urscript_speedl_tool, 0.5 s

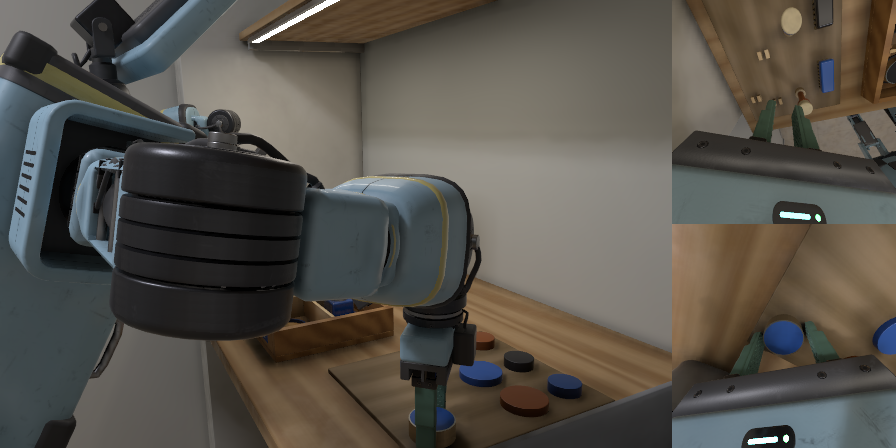R 95 331 527, -1 100 0, 34 0 94, 58. L -276 203 1299, 0 100 0, -3 0 -100, 24. Base. Camera 358, -1 19 98, 100 4 0

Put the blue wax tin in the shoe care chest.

speedl(in_tool([0.006, 0.005, -0.024, 0.00, 0.00, 0.00]), a=5) # right
rq_move(162) # right
speedl(in_tool([0.000, 0.000, 0.000, 0.00, 0.00, 0.00]), a=5) # left
rq_move(199) # left
set_base([0.000, 0.000, 0.000])
